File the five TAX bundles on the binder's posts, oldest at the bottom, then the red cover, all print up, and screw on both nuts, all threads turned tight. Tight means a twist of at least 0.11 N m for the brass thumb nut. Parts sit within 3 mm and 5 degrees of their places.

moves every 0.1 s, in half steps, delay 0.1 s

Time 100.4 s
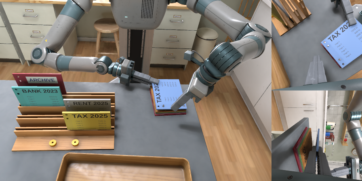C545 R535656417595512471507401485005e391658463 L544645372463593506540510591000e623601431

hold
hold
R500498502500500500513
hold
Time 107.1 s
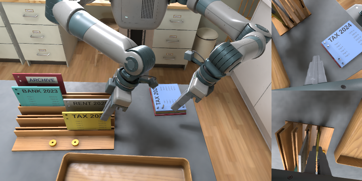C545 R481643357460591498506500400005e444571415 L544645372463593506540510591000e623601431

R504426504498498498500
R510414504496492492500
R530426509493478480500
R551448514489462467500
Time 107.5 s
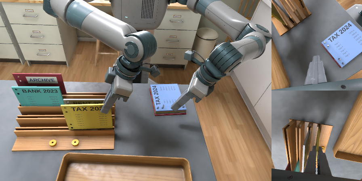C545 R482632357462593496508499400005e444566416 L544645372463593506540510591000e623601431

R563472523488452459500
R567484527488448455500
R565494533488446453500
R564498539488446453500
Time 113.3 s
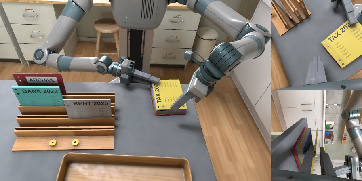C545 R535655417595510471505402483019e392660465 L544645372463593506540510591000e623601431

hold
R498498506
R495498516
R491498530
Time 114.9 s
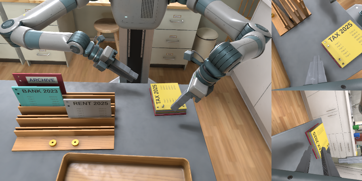C545 R506645412581558489548424457028e373619452 L544645372463593506540510591000e623601431

R402454450530534555496
R404454452526538555500
R406454456524542553500
R408454460520544553500
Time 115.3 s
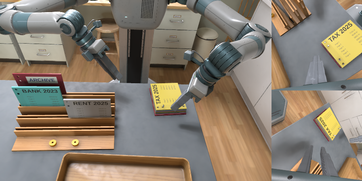C545 R490638404559580488558448437024e374601446 L544645372463593506540510591000e623601431

R410452464518546553496
R409450466516546553500
R409450468514548553500e548414466
R409450468512548555500
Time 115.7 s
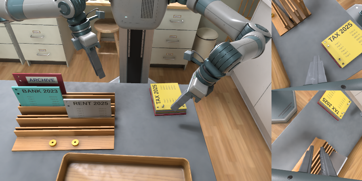C545 R472629396525596487549476416020e380586440 L544645372463593506540510591000e623601431

R409448468508548554500e553410472
R407446470508548554500e555390482
R407446470504546554500e556378493
R405448470504542554500e560380497
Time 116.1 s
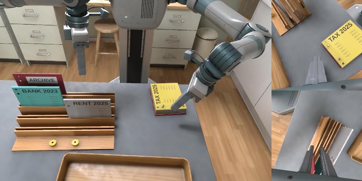C545 R456620391490599491527494404020e387569436 L544645372463593506540510591000e623601431

R413456472502536548500e556400501
R429472477500528538500e546424502
R451488484499518524500e534450502
R472496491497508514500
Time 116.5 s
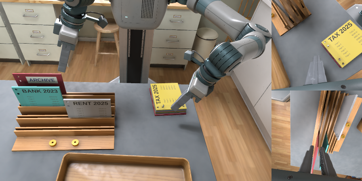C545 R442613386463593498508501400020e396551437 L544645372463593506540510591000e623601431

hold
hold
hold
hold
hold
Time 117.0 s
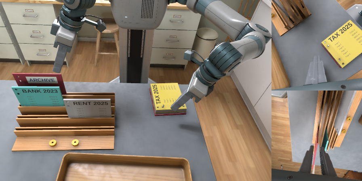C545 R440613385459591498505500400020e398547437 L544645372463593506540510591000e623601431

hold
R502500502
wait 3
R494516504e502500498
R490536504e500498500
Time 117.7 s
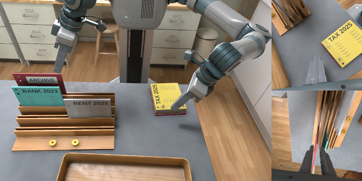C545 R440614385459591498506500400020e398547437 L544645372463593506540510591000e623601431

R482552503e494508500
R480558503e490522496
R482552501e488526495
R484540501
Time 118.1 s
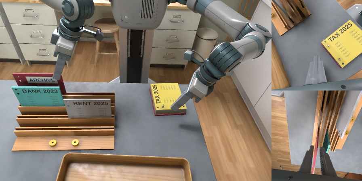C545 R438621385459591498505500400020e397548437 L544645372463593506540510591000e623601431

R490522502
hold
hold
R500498502500500500480
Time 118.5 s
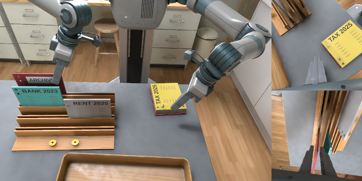C545 R435627385459591498506500400020e395550437 L544645372463593506540510591000e623601431

hold
hold
hold
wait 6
R500476502
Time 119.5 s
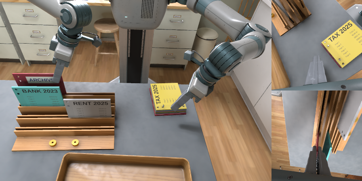C545 R435627385459591498505500400003e395551437 L544645372463593506540510591000e623601431

R500454504
R504426506500500498500
R513414515500498492500
R540422538501490476500
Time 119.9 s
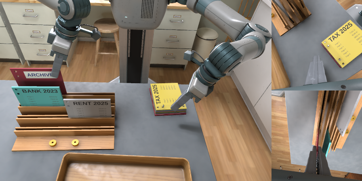C545 R436619385460592498506500400003e395548439 L544645372463593506540510591000e623601431

R571440561502482460500e460486536
R593464576502474448500e448504538
R603480579501468444500e444518536
R605496575497464444500e441534531
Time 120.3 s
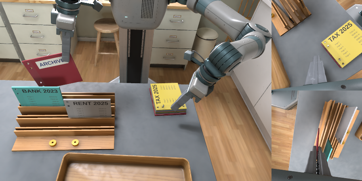C545 R448609395483598495517498401003e389544445 L544645372463593506540510591000e623601431

R607504569493462444500e443546525
R609512565491460444500e445556522
R609518561486460445500e451564516
R609526559482458445500e455572514
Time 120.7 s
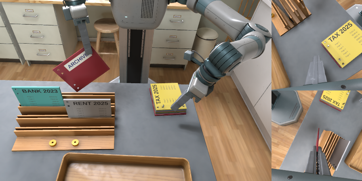C545 R466610406517598490536485408003e379551450 L544645372463593506540510591000e623601431

R610532555478458447500e457578510
R610540549476458447500e466582504
R610544545472458449500
R608550541470460449500
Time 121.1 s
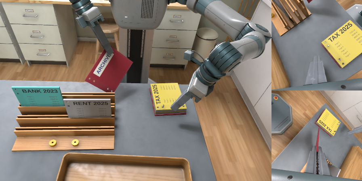C545 R485616415549586487549460422003e372563452 L544645372463593506540510591000e623601431

R608552541466462448500
R606558537464466448500
R607560533460468450500e507616480 Le496500498
R601562529460474452500e517626479 Le496502498
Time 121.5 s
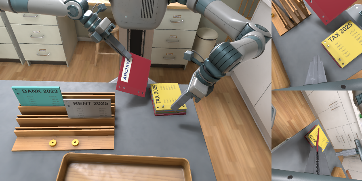C545 R501624420572568485549435441003e370579451 L544645372463593506540510591000e623601431

R593560526462480454500
R583558524466486458500
R573554519468492464500e530660501
R565548513471498467500
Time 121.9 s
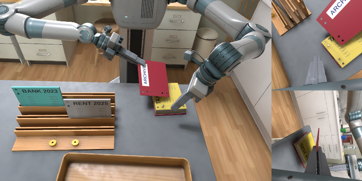C545 R518636424591539483532411467003e373602448 L544645372463593506540510591000e623601431

R560546511473500469500
R552544506475506471500
R546542502477510473500
R538538500483514475500
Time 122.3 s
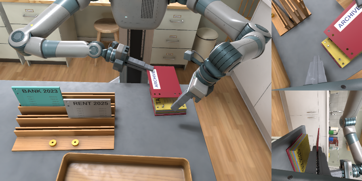C545 R529644425596519478515403481003e379631452 L544645372463593506540510591000e623601431

R528536495487514479500
R516528495493512486500
R508516496
hold
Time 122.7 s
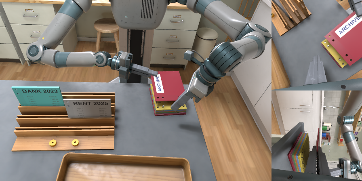C545 R533650424595506470503401488003e387654463 L544645372463593506540510591000e623601431

hold
hold
R501502486e504496492
R503504470498498500500e507490482
R504506464e507490482
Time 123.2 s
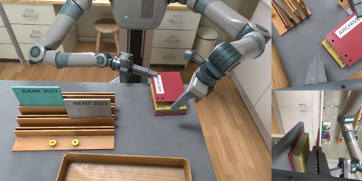C545 R533650424595506469502401488003e388656465 L544645372463593506540510591000e623601431

R503508474e507494486
R501506488e504502496
R500506496e504506502
R500506500e504508506
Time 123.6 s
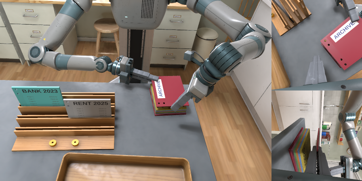C545 R534652418595506470503401488003e389655463 L544645372463593506540510591000e623601431

R500508502500500500500e504508506
R500508502502500500500e504506504
R500504502506500500500e502504500
R500500500508500500500e502500498
